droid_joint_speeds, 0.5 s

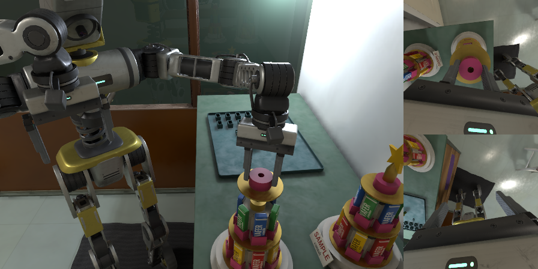R joints 126 32 -96 99 -58 98 -113, 389 -108 1220, 0 0 -100, 0 -100 0, 110. L joints 91 28 -69 60 -97 100 -22, 588 193 1121, 10 -14 -98, -81 -59 0, 48. Torso joints 471. Base. Camera 887 -159 1525, -69 47 -55, 57 82 -2

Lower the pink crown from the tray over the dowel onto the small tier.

[0.00, 0.00, 0.00, 0.00, 0.00, 0.00, 0.00, 0.00, -0.16, 0.06, -0.03, 0.11, -0.04, -0.16, 0.03, 0.60, 0.000, 0.000, 0.000, 0.000]
